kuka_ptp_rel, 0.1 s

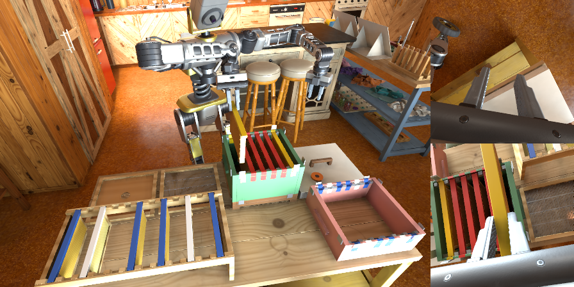R joints 113 25 -98 121 79 -96 116, 415 -84 368, 51 -20 -84, -37 -93 0, 18. L joints 64 89 -68 110 88 -87 -46, 350 438 241, -1 1 -100, 92 39 0, 36. Torso joints 440. Base. Camera 1086 -512 821, -70 36 -62, 48 88 -4

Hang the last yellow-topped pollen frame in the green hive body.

R: PTP_REL {A1 -1.06, A2 -0.22, A3 -0.86, A4 0.67, A5 -1.37, A6 0.37, A7 1.15}
R: GRIP(0.0)
